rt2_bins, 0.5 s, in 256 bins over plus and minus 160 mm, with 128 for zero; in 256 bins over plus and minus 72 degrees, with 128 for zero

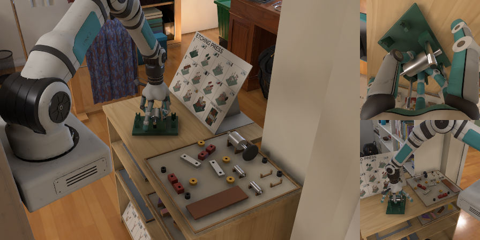R 580 293 57, -1 -1 -100, 76 -65 0, 27, tips 0 -29 149, 93 -30 143, 9 16 143, -8 16 143, -111 -36 130. Base. Camera -127 -704 842, 53 64 -55, 77 -64 -1

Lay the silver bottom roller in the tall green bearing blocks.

0 128 128 119 128 128 128 236 128 128 128 128 128 128 128 128 128 128 128 128 128 128 128 128 128 128
